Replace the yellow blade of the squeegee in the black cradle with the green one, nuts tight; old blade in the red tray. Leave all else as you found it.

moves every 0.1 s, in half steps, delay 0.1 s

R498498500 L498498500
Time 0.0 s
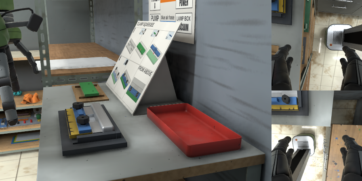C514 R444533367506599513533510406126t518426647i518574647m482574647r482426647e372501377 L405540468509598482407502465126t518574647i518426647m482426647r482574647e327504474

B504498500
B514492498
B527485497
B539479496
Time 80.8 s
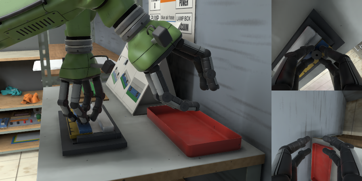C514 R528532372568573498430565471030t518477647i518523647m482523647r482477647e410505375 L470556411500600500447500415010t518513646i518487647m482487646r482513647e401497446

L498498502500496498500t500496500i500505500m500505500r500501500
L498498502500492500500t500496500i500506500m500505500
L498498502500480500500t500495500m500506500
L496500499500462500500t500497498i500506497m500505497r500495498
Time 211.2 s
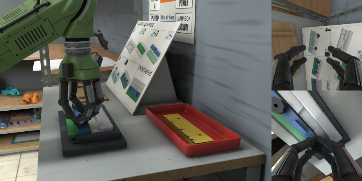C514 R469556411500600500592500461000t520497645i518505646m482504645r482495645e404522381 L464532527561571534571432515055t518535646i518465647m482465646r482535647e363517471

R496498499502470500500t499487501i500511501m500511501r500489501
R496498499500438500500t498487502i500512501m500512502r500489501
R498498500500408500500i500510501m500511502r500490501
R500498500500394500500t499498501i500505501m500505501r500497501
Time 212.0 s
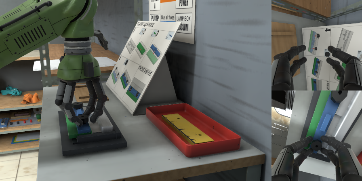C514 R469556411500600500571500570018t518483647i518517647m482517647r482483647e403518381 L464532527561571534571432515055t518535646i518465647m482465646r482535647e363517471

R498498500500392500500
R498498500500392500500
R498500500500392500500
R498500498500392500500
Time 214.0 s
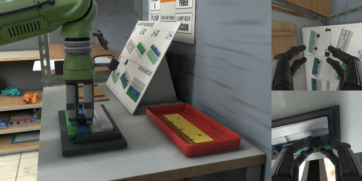C514 R469556411500600499520499402017t518484647i518517647m482516647r482483647e399502379 L464532527561571534571432515055t518535646i518465647m482465646r482535647e363517471

hold
R498500500500498500500
hold
Rt500503500i500497500m500497500r500504500
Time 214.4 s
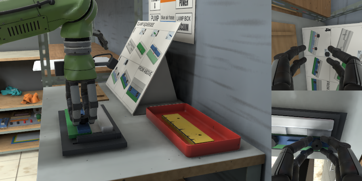C514 R469556411500600500537500407017t518484647i518517647m482516647r482483647e399501379 L464532527561571534571432515055t518535646i518465647m482465646r482535647e363517471

Rt500505500i500495500m500495500r500506500
R498496498500502500500t500505500i500495500m500495500r500506500
Rt500505500i500495500m500495500r500506500
R498498500500502498500t500505500i500494500m500495500r500506500
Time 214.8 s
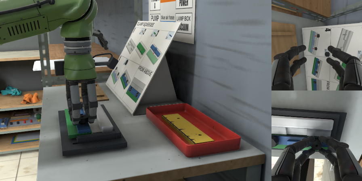C514 R469556411500600500536500407009t518488647i518513647m482512647r482488647e399501379 L464532527561571534571432515055t518535646i518465647m482465646r482535647e363517471

R498498500500504498500t500506500i500494500m500495500r500506500
R498498500500508500500t500506499i500493499m500494499r500506499
R498500500500520500500t500505498i500492497m500493498r500508497
R498502498500538500500t500512494i500482491m500483492r500518491
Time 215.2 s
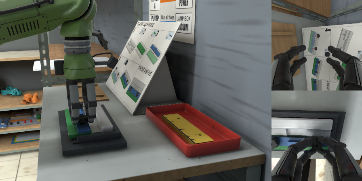C514 R469556411500600500531500405002t519492648i518510648m482509648r482492648e399501379 L464532527561571534571432515055t518535646i518465647m482465646r482535647e363517471

R498500498500568500500t500518491i500474486m500475487r500526486
R498500500500592500500t500518491i500474486m500474486r500526485
R498498500500604500500t499517491m500476486
R498498500500606500500
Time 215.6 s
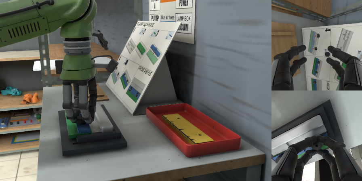C514 R469556411500600500476500403000t520495646i518506646m482504646r482497646e399503379 L464532527561571534571432515055t518535646i518465647m482465646r482535647e363517471

R500498500500606500500
R500498498500608500500
R498498498500608500500
R498498500500606500500
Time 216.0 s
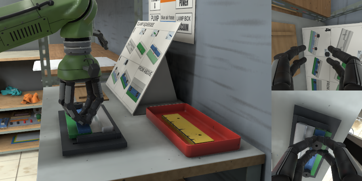C514 R469556411500600500412500452000t520495646i518506646m482504646r482497646e400507379 L464532527561571534571432515055t518535646i518465647m482465646r482535647e363517471

R498498500500606500500
R498498500500606500500
R498498500500606500500
R498498500502606500500
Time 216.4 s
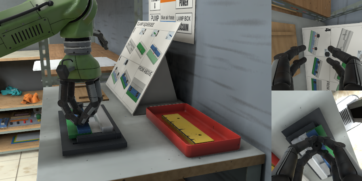C514 R469556411500600500405500530000t520495646i518506646m482504646r482497646e401511380 L464532527561571534571432515055t518535646i518465647m482465646r482535647e363517471

R498498500502608500500
R498498500500606500500
R498498500500606500500
R496498499500606500500
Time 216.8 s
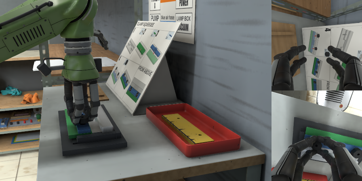C514 R469556411500600500457500590000t520495646i518506646m482504646r482497646e401514380 L464532527561571534571432515055t518535646i518465647m482465646r482535647e363517471

R496498499500608500500
R496498499500608500500
R496498499500606500500
R496498499500606500500
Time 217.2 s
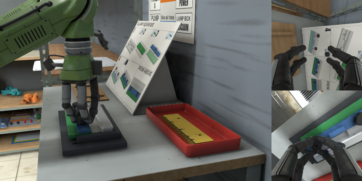C514 R469556411500600500537500593000t520495646i518506646m482504646r482497646e402518380 L464532527561571534571432515055t518535646i518465647m482465646r482535647e363517471

R496498499500606500500
R496498499500606500500
R496498501500606498500
R498498502500608498500
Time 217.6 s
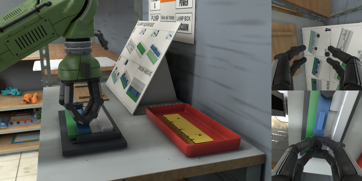C514 R469556411500600500593500537000t520495646i518506646m482504646r482497646e403520381 L464532527561571534571432515055t518535646i518465647m482465646r482535647e363517471

R498498500500606500500
R498498500500598500500
R498498500500562500500
hold
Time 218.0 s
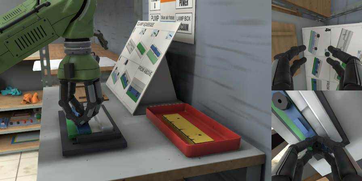C514 R469556411500600500593500464000t520495646i518506646m482504646r482497646e404522381 L464532527561571534571432515055t518535646i518465647m482465646r482535647e363517471

Rt499513493i500480489m500481489r500519489
Rt499511495i500483492m500485492r500516492
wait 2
R498498502i500482491m500484492r500517491
hold
Rt499512494i500481490m500483491r500518490
Rt499514493i500479489m500480489r500520489
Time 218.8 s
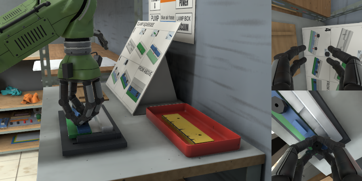C514 R469556411500600500592500461000t520495646i518506646m482504646r482497646e404522381 L464532527561571534571432515055t518535646i518465647m482465646r482535647e363517471

Rt499516492i500477487m500478488r500522487
Rt499516491i500475486m500477486r500523486
Rt499513492i500478488m500480488r500520488
Rt499503497i500491494m500492495r500507495
R498496502500492500500t499492500i500505499m500507500r500492500
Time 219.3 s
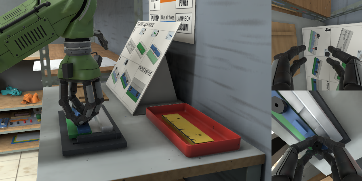C514 R469556411500600500592500461000t520496646i518506646m482504646r482497646e404522381 L464532527561571534571432515055t518535646i518465647m482465646r482535647e363517471

R498496502500482500500t499488501i500510500m500512501r500488501
R498498502500458500500t498488501i500510501m500513501r500487501
R498498500500422500500t499492501i500509501m500511501r500489501
R498498500500398500500t500498500i500503500m500507500r500495500
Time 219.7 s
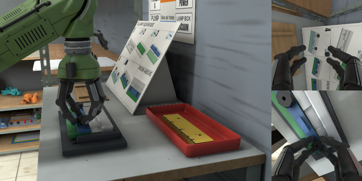C514 R469556411500600500599500485016t518483646i518516646m482515646r482485647e404521381 L464532527561571534571432515055t518535646i518465647m482465646r482535647e363517471

R498500500500392500500t500501500m500501500r500500499
R498500498500392500500i500498500m500498500r500502500
R498498498500392500500
R498498498500392500500m500498500
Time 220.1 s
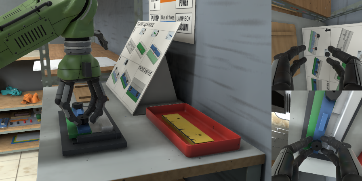C514 R469556411500600500578500562017t518483646i518517646m482518646r482483646e403518381 L464532527561571534571432515055t518535646i518465647m482465646r482535647e363517471

R498500500500392500500
R498500500500392500500
R498498500502392500500
R498498500502394500500
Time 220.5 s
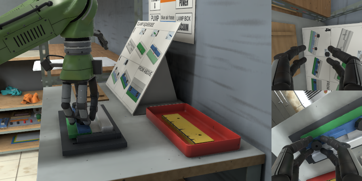C514 R469556411500600500506500600016t518484646i518516647m482517646r482484647e402516380 L464532527561571534571432515055t518535646i518465647m482465646r482535647e363517471

R498498500500394498500
R498500498500392498500
R498500498500392500500
R498498500500392500500
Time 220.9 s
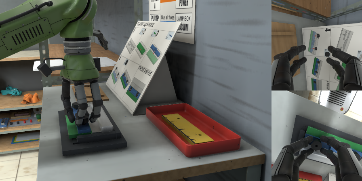C514 R469556411500600500431500573016t518484646i518516647m482516646r482484647e401513380 L464532527561571534571432515055t518535646i518465647m482465646r482535647e363517471

R498498500500392500500
R498498500500392500500
R498500498500392498500
R498500500500392498500
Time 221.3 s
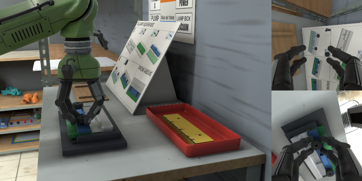C514 R469556411500600500400500499016t518484646i518516647m482516646r482484647e401509380 L464532527561571534571432515055t518535646i518465647m482465646r482535647e363517471

R498498500500392500500
R498498500500392500500
R500498498500392498500
R498498498500392498500
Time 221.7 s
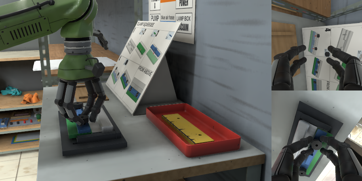C514 R469556411500600500434500425016t518484646i518516647m482516646r482484647e400506379 L464532527561571534571432515055t518535646i518465647m482465646r482535647e363517471

R498498500500392500500
R498500500500392500500
R498500500500392500500
R498498498500418500500
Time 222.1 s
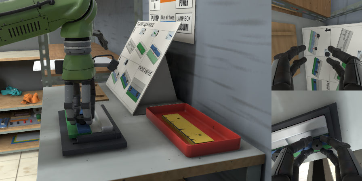C514 R469556411500600500510500401016t518484646i518516647m482516646r482484647e399502379 L464532527561571534571432515055t518535646i518465647m482465646r482535647e363517471

R498498500500462500500
R498500500500490500500
hold
R500498498
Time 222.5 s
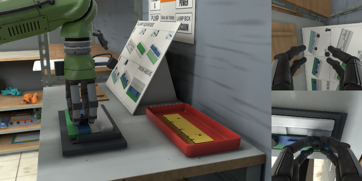C514 R469556411500600500538500407016t518484646i518516647m482516646r482484647e399501379 L464532527561571534571432515055t518535646i518465647m482465646r482535647e363517471

hold
Rt500505500i500495500m500495500r500505500
R498498500500502500500
R498496498t500505500i500495500m500495500r500505500
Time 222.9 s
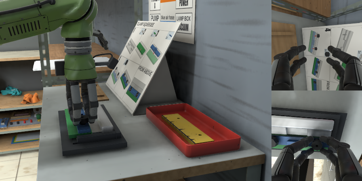C514 R469556411500600500537500407012t518486646i518514647m482514647r482486647e399501379 L464532527561571534571432515055t518535646i518465647m482465646r482535647e363517471

R498496498500502500500t500505500i500495500m500495500r500505500
R498498498500504498500t500505500i500495500m500495500r500506500
R498498500500506498500t500505500i500494500m500495500r500506500
R498500500500514500500t500506499i500494499m500494499r500507499
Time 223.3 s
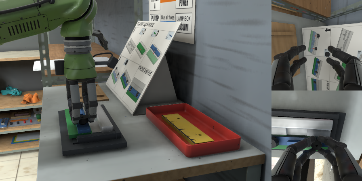C514 R469556411500600500535500406003t518491647i518510647m482510647r482490648e399501379 L464532527561571534571432515055t518535646i518465647m482465646r482535647e363517471

R498500498500526500500t500505498i500492497m500493497r500508497
R498502498502550500500t500512494i500482491m500483492r500518491
R498502498502582500500t500518491i500474486m500475487r500526486
R498500500500602500500t500518490i500474485m500475486r500526485
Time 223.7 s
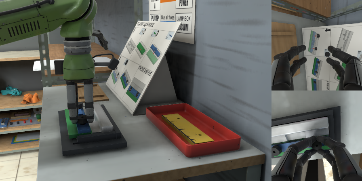C514 R469556411500600500505500400000t519493646i518507647m482507646r482494647e399502379 L464532527561571534571432515055t518535646i518465647m482465646r482535647e363517471

R498498500500606500500i500475486
R498498500500606500500
R498498500500608500500t499515492r500522487
R500498500500606500500
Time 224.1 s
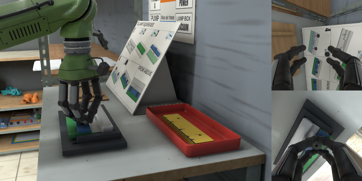C514 R469556411500600500431500427000t520496645i518505646m482505645r482496646e400506379 L464532527561571534571432515055t518535646i518465647m482465646r482535647e363517471

R500498500500606500500
R498498498500608500500
R498498498500606500500
R498498500500606500500
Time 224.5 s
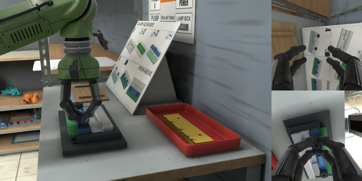C514 R469556411500600500400500501000t520496645i518504646m482505645r482496646e400509379 L464532527561571534571432515055t518535646i518465647m482465646r482535647e363517471

R498498500500606500500
R498498500500606500500
R498498500500606500500
R498498500500606500500
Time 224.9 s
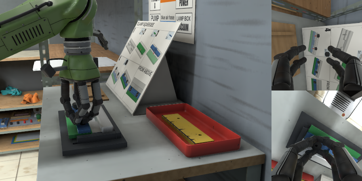C514 R469556411500600500432500573000t520496645i518504646m482504645r482496646e401513380 L464532527561571534571432515055t518535646i518465647m482465646r482535647e363517471

R498498500500608500500
R498498498502608500500
R498498498502606500500
R498498500500606500500
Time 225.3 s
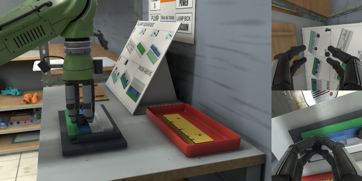C514 R469556411500600500506500600000t520496645i518504646m482505645r482496646e402516380 L464532527561571534571432515055t518535646i518465647m482465646r482535647e363517471

R498498500500606500500
R496498499500606500500
R496498499500608500500
R496498499500606500500
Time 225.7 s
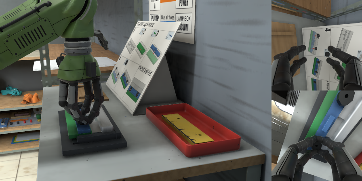C514 R469556411500600500577500564000t520496646i518504646m482505646r482496646e403519381 L464532527561571534571432515055t518535646i518465647m482465646r482535647e363517471

R496498499500606500500
R496498499500608500500
R496498499500608500500
R496498499500584500500t498517491
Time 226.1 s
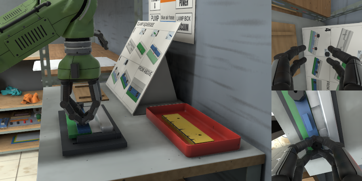C514 R469556411500600500599500488000t520494646i518504646m482506646r482499645e404522381 L464532527561571534571432515055t518535646i518465647m482465646r482535647e363517471

R498498500500540500500
R498498500500492500500m500474486r500516490
hold
hold
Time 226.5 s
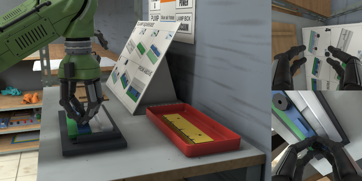C514 R469556411500600500595500469000t520494646i518504646m482509647r482501643e404521381 L464532527561571534571432515055t518535646i518465647m482465646r482535647e363517471

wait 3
Rt499507495i500489492m500483490r500505496
Rt499485500i500514500m500508498r500480503
Rt499471501i500534501m500528499r500461504
Rt499471502i500539502m500530500r500456505
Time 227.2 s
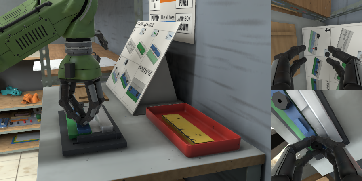C514 R469556411499600500595501469002t520487646i518504644m482514646r482500641e404521381 L464532527561571534571432515055t518535646i518465647m482465646r482535647e363517471

Rt499479500i500544502m500523500r500449504
R498490500i500517499r500476499
R498478500i500503499r500496499
R498468498r500505501
